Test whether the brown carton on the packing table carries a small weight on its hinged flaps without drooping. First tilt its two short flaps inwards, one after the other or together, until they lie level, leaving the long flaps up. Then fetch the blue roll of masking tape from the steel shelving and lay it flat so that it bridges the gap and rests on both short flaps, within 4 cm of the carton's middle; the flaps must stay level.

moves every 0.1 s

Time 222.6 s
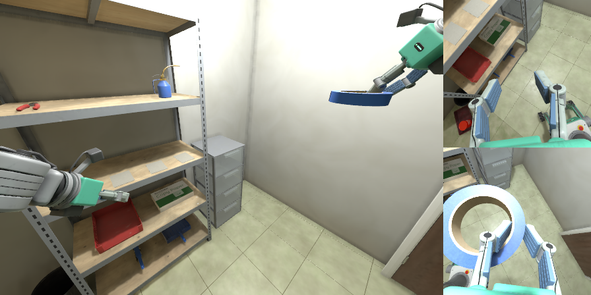C525 R593509348498576565600499503019e647514267 L426574334508573567599499489052e372483251 E494524

B503479481
B504471474
B505464468
B505459462
B505454456
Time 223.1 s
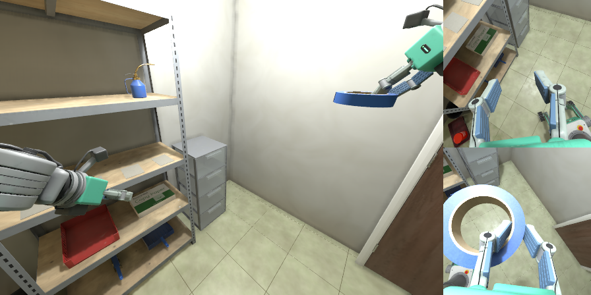C525 R596509348499576565600499503019e655516264 L429574334508573567599499489052e380482255 E494524

B506450451
B507445446
B507441442
B507436438
B507432434
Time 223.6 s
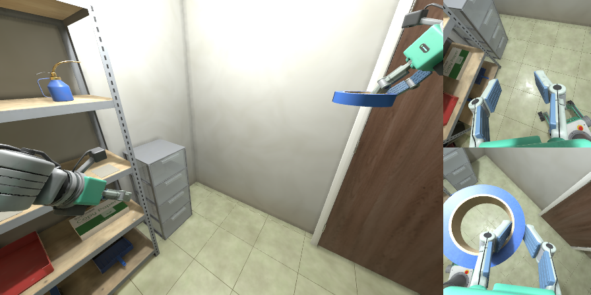C525 R595509348498576564600499503019e650515265 L428574334508574567599499489052e375482251 E494524

B507428432
B507426430
B507424428
B507424427
B507424427
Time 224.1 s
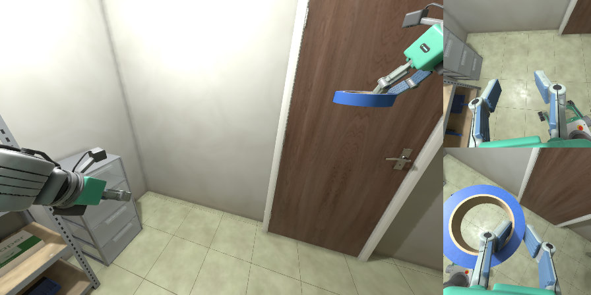C525 R595509348498576564600500503019e649515265 L427574334508574567599500489052e374482251 E494524

B507425427
B507426428
B507427429
B507429432
B507432435
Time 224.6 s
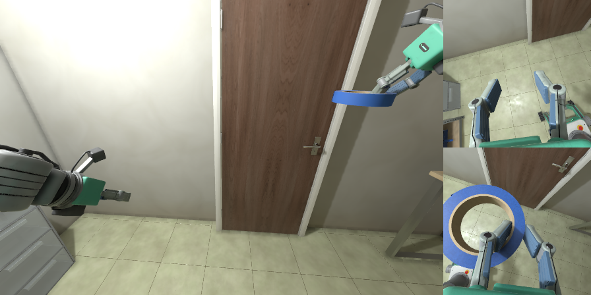C525 R595509348498576565600500503019e648515265 L427574334508574567599500489052e373482251 E494524

B507435438
B506439442
B506444446
B506450451
B506456456
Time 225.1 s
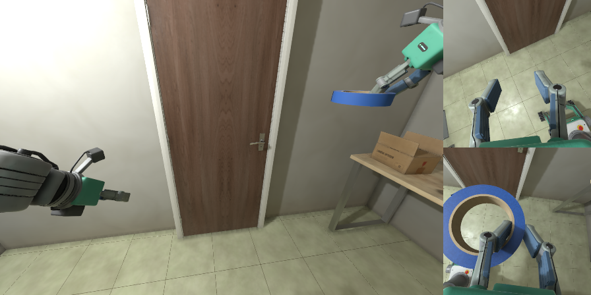C525 R594510348498576565600500503019e646514266 L426573334507574567599500489052e371482251 E494524

B505461462
B504467468
B504473475
B503480481
B502487487
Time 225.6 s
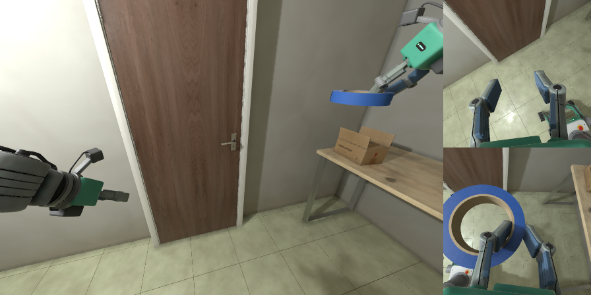C525 R593509348498576565600500503019e647514265 L425573334508574567599500489052e371483251 E494524

B501494494
B502498498
B505498498
B510495495
B515492493
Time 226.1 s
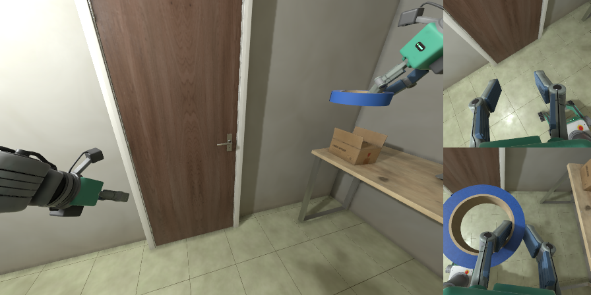C525 R594509348499576565600499503019e648514267 L426574334508573568599499489052e373483252 E494524

B520490491
B525487488
B530485486
B534483484
B538482482
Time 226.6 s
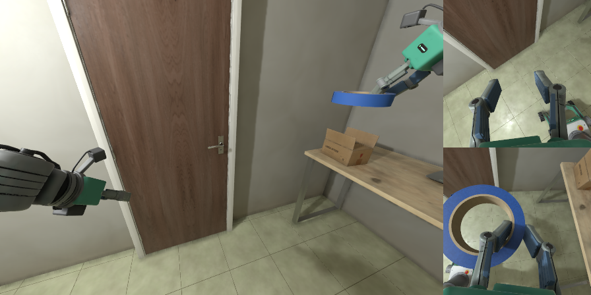C525 R595509348498576565600500503019e649515266 L427573334508573567599500489052e373482252 E494524

B541480480
B545478478
B549476477
B553474475
B555472473
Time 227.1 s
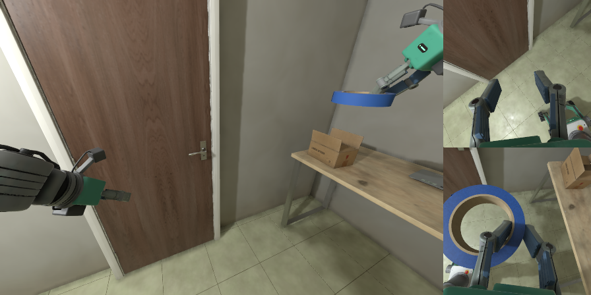C525 R595509348498576565600500503019e650515268 L427574334508573567599499489052e375482256 E494524

B558470472
B561469471
B563468470
B564467469
B566466468
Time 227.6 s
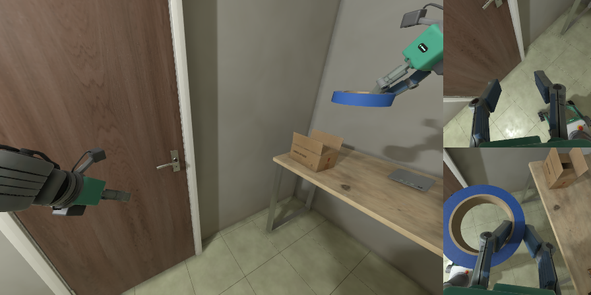C525 R595509348498576565600500503019e649515266 L427574334508573567599499489052e374482251 E494524

B568466467
B569465467
B569464467
B570464466
B570464466
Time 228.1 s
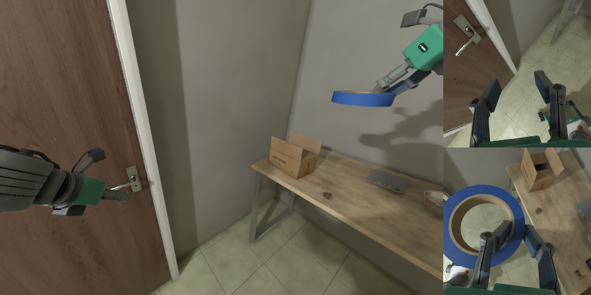C525 R595509348498576564600499503019e651515268 L427574334508574567599499489052e376482257 E494524

B570465466
B569465467
B568465467
B566465468
B565467469
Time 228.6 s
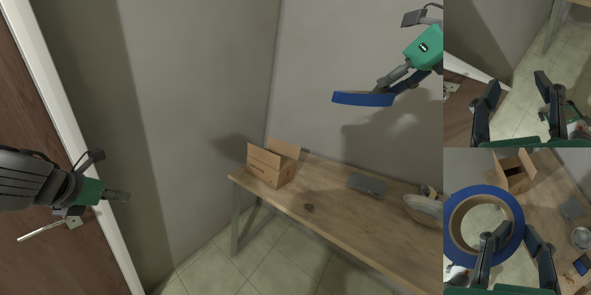C525 R595509348498576564600500503019e649515265 L427574334508574567599500489052e373482251 E494524

B563468470
B561469470
B558470472
B556472473
B552474475
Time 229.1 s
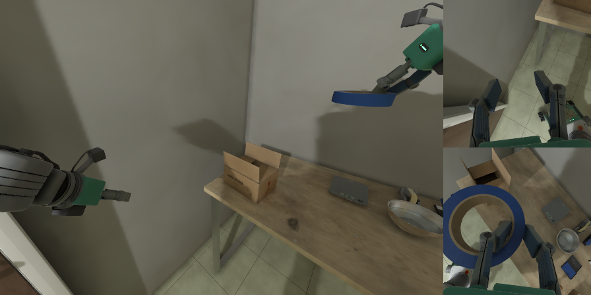C525 R595509348498576564600500503019e648515265 L427574334508574567599500489052e373482251 E494524

B549476476
B546477478
B542479480
B538481482
B534483484
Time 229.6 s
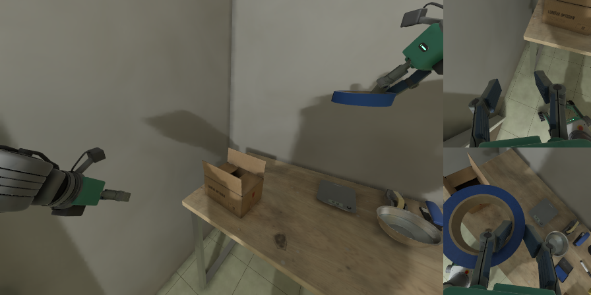C525 R595510348498576564600500503019e649515266 L427574334508574567599500489052e373482253 E494524

B530485486
B525488488
B520490490
B515493492
B511495494
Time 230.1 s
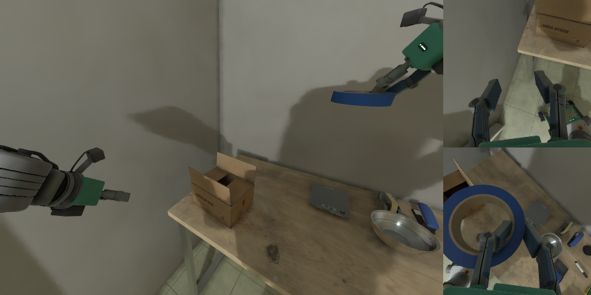C525 R594510348498576564600500503019e648514266 L426573334508574567599500489052e372482251 E494524

B506497497
hold
hold
hold
hold
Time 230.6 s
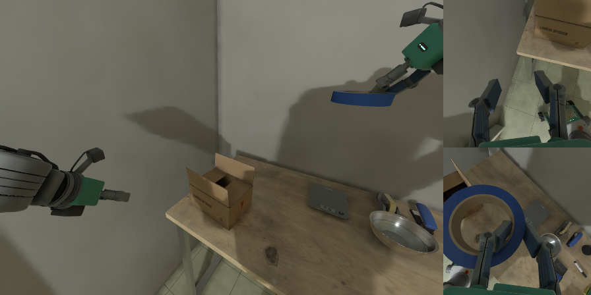C525 R594509348498576565600500503019e648514266 L426573334508573567599500489052e372482251 E494524

hold
R489507506
R477516513500499500500
R466524520500498500500
R461528523501498500500
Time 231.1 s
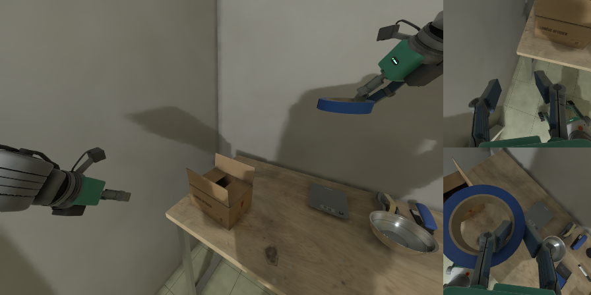C525 R587516354497577564600500504019e645513270 L427573334508573567599500489052e372482251 E494524

R459531525501498500500
R458531524
R458531524501498501500
R458530525501497501500
R459530525
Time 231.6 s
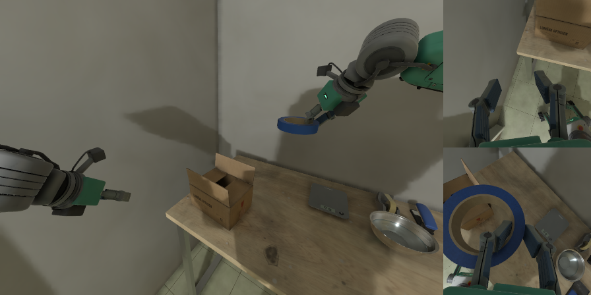C525 R566533367495576565600500508019e635511283 L427573334508573567599500489052e373482251 E494524

R459530525501498500500e472504532
R459531525501498500500
R459531525501497500500
R459531525
R460530525501498501500
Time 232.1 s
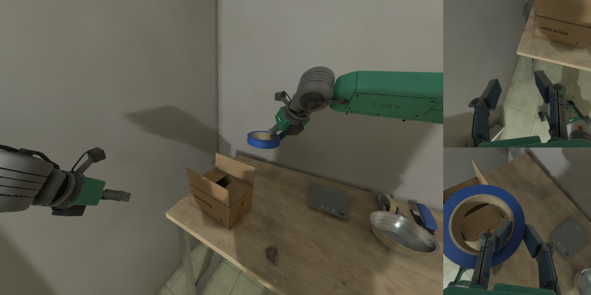C525 R546550381493576565599499511019e620513299 L427574334508573567599500489052e373482251 E494524

R459530525501498501500
R460530525501498501500
R459531525501498500500
R460530525501498500500
R460530525501498501500
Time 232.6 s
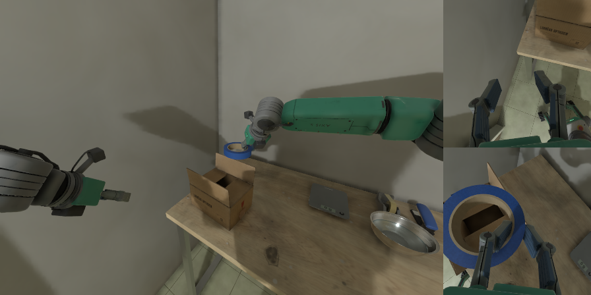C525 R525567395491576565599499514019e600520312 L427574334508573567599500489052e373482251 E494524

R462529524501498501500
R467525521501498501500
R475519516
R487509508501499500500
R496501502
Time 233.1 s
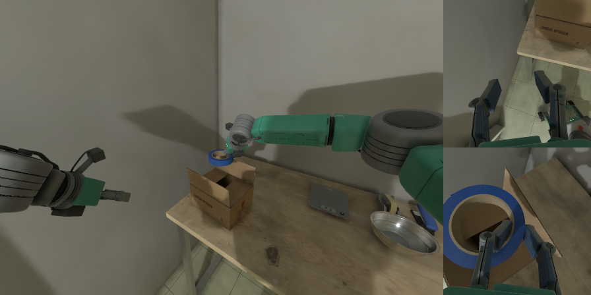C525 R510580405489576565599500517019e584528318 L427574333508573567599499489052e374482250 E494524

hold
hold
hold
hold
R503498499
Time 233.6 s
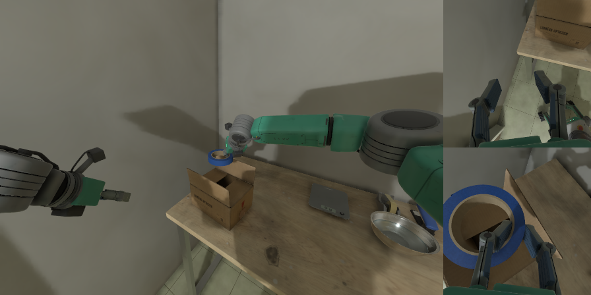C525 R510579405489575565599500517019e583528318 L427574333508573567599499489052e374482250 E494524

R504498499
hold
hold
hold
R501510498
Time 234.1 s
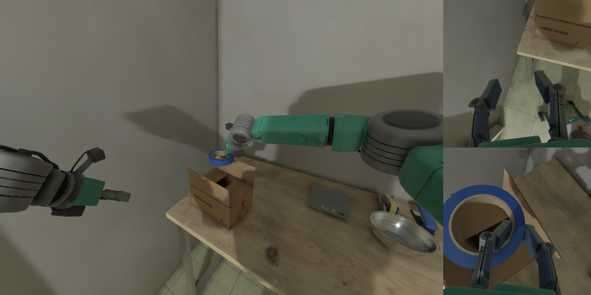C525 R511579405489575565599500517019e584528318 L427574334508573567599499489052e373482251 E494524

R501524498
R502538497e498525505
R502544498
R502547497
R501543497
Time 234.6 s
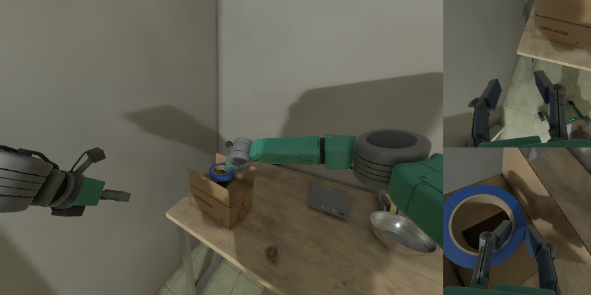C525 R511599405489575565599500517019e583538319 L427574334508573567599499489052e373482250 E494524

R501533497
R502524498
R502517498
R501513498
R501507498
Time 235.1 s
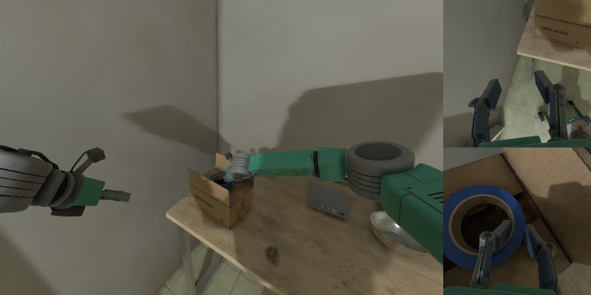C525 R511612404489575565599500517019e582545320 L427574333508573567599499489052e373482250 E494524

hold
hold
R502499499500500500527
hold
hold
hold
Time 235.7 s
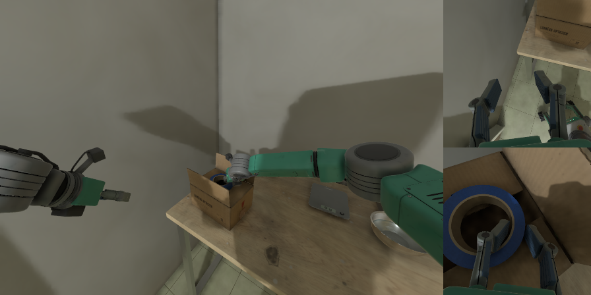C525 R511613404489576565599500517037e582545320 L427574334508573567599499489052e373482251 E494524

hold
hold
R501492496
R502482493
R503469490
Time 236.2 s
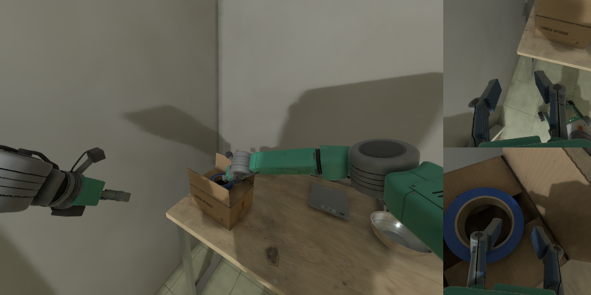C525 R511609403489575565599500517046e583543320 L427574334508573567599499489052e374482250 E494524

R503461488
R503453486
R503448485
R505447482500500500540
R508449476500500500540
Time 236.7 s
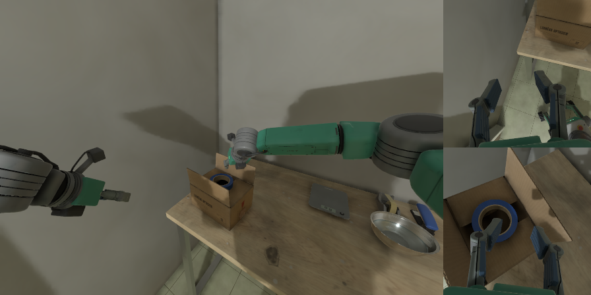C525 R513584395489575565599500517046e590529317 L427574334508573567599499489052e374482251 E494524

R511455468500500500540
R515464460500500500540
R517473454500500500540e527485487
R518479451499500500540e529489486
R517485456499500500534
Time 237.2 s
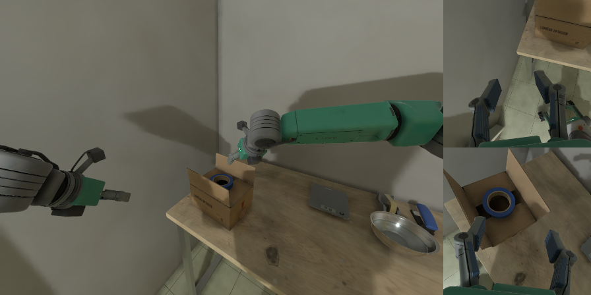C525 R520569374488575565598500518086e604518310 L427574334508573567599499489052e373482251 E494524

R514489465
R509493477
R504497489
hold
hold
